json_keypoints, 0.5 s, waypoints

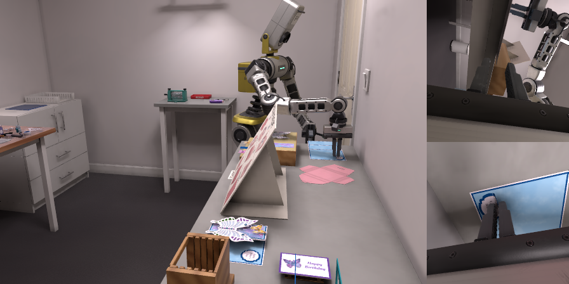R 508 -431 22, 2 0 -100, -96 -29 -2, 6. L 334 -167 -1, 29 -96 0, 0 0 100, 26. Base. Camera 757 -1913 488, -48 83 -28, 87 49 -2
{"right": {"points": [505.1, -431.8, 141.9, 519.8, -427.5, 22.3, 495.4, -434.9, 21.7]}, "left": {"points": [299.6, -51.7, -0.8, 333.9, -166.6, 22.7, 334.1, -166.7, -23.7]}, "base": [0.0, 0.0, 0.000]}

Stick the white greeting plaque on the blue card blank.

{"right": {"points": [511.2, -428.7, 130.4, 520.7, -426.4, 10.0, 494.9, -434.3, 10.8]}, "left": {"points": [299.8, -51.6, -1.0, 334.0, -166.6, 22.4, 334.2, -166.6, -23.9]}, "base": [0.1, -0.1, 0.000]}
